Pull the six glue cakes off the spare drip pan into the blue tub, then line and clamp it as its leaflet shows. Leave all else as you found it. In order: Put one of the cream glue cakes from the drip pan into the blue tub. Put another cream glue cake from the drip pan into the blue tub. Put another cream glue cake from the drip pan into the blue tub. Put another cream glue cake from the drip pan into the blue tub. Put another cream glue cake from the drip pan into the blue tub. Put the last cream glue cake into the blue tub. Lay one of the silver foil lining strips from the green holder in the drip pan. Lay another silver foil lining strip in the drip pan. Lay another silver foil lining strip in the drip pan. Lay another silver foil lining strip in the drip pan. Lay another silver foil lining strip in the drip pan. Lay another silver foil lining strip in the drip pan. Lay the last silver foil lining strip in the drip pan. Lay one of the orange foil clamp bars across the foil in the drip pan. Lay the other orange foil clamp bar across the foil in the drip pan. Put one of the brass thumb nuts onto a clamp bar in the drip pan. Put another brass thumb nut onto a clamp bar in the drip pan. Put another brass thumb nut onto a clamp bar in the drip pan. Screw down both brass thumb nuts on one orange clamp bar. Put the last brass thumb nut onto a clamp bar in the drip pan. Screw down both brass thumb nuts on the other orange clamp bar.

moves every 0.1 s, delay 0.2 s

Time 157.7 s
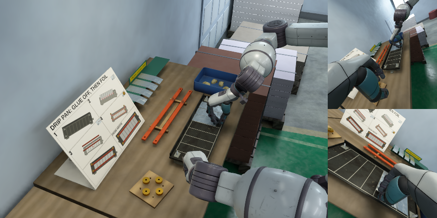C539 R560724509507600496408508539002t522546654i530568655m506568655e638666601 L524698405497598517520517403034t521469653i530415655m506415654e621623316

R504502498t500484500i499517499m500512500
Rt499495500i499513499
R500502500t500502501i499508500m500505500
R500502500t500500501i500508500m500507500
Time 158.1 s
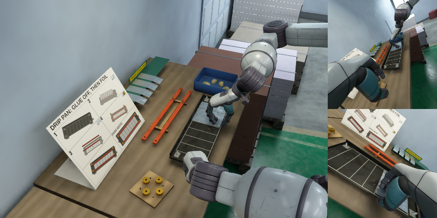C539 R562724508507600496408508539030t522532653i530583653m506580654e638666601 L524698405497598517520517403034t521469653i530415655m506415654e622623316

R504501499500501499500i500507501m500507500
R508501497499501498500t500498500m500507501
R510501496499501497500i501502502
R508501497i501497502m500498501
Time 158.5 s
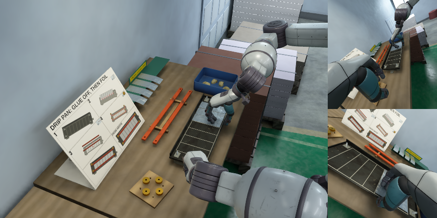C539 R562724508508600496408509539038t521531654i529591653m506588654e638667601 L524698405497598517520517403034t521469653i530415655m506415654e622623316

R493502503i501494501m500496500e497496499
R477503510i500493501m500495500e496493498
R468502514i500496500e495494497
R466502515501500501500i500499501e496496497
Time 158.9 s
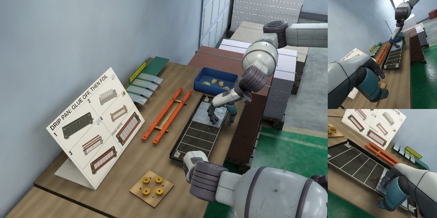C539 R564723507510599495409511540039t521530653i530591655m506589655e638666601 L524698405497598517520517403034t521469653i530415655m506415654e621623316

R467502515502500504500e496497497
R469499514502501506500e496496498
R477486510i500504501e496491499
R486473506501500502500i500502500e496486501
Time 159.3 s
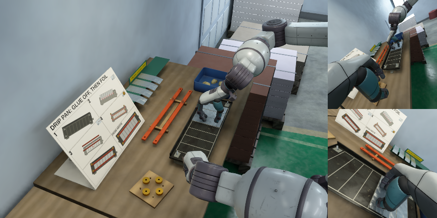C539 R550723513508600496409509540034t521530653i530584655m506586655e636664600 L524698405497598517520517403034t521469653i530415655m506415654e622623316

R493477503e497488501
Ri500499499
hold
R500500500
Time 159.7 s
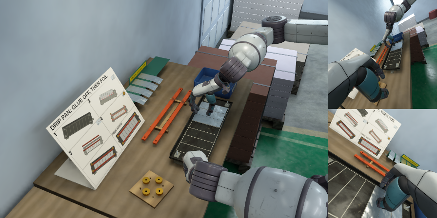C539 R543716516505600498409505540036t521530653i530587655m506586655e634659600 L524698405497598517520517403034t521469653i530415655m506415654e621623316

R500500501500500501500
R497497508503500507500
R493494515506500513500
R492492519507500516500
